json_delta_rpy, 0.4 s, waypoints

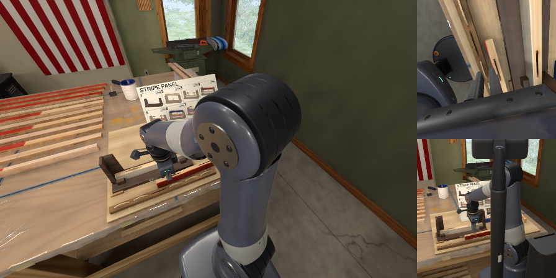R 388 131 97, 1 0 -100, 100 1 1, 14. Base. Camera 16 121 628, 66 -28 -70, -39 -92 0

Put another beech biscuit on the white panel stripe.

{"arm": {"position": {"x": -11.8, "y": -14.8, "z": -18.7}, "rotation": {"roll": -0.3, "pitch": 0.2, "yaw": 0.0}}}
